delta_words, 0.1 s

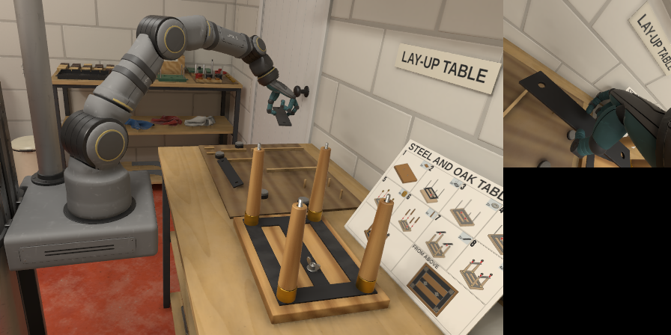R 120 317 1127, 0 100 0, 100 0 -3, 20, tips 14 16 92, 17 59 92, 5 38 52. Base. Camera 571, 4 40 92, 100 -9 0

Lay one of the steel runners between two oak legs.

R right 19 up 21 near 71 cw 11 close 15t503519492i501483491m500500501 B500500500
